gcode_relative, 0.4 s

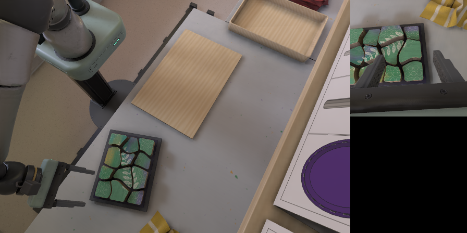R 446 -377 164, 65 26 -72, 38 -93 1, 75. Camera 673 -229 758, -20 26 -94, 85 53 -3

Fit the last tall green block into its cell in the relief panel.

G91 G1 X-5.8 Y-2.3 Z9.4
